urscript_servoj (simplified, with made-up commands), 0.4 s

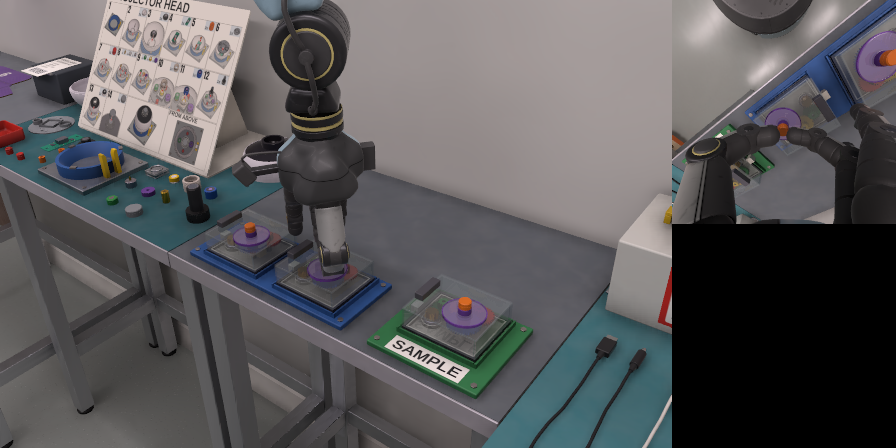R joints 46 41 -10 124 25 16 -104, 363 -428 865, 1 0 -100, 90 44 1, 7, tips 0 -17 158, 30 95 176, 0 13 160, -30 95 176. Torso joints 582. Camera -315 -661 1348, 81 26 -52, 28 -96 -5
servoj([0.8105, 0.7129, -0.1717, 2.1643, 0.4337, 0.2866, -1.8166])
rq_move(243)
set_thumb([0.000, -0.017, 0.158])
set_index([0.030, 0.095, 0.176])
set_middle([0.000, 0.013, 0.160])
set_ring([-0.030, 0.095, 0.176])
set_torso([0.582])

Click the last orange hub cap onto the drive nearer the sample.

servoj([0.8113, 0.7068, -0.1716, 2.1675, 0.4301, 0.2910, -1.8149])
rq_move(236)
set_thumb([0.000, -0.019, 0.158])
set_middle([0.000, 0.015, 0.160])
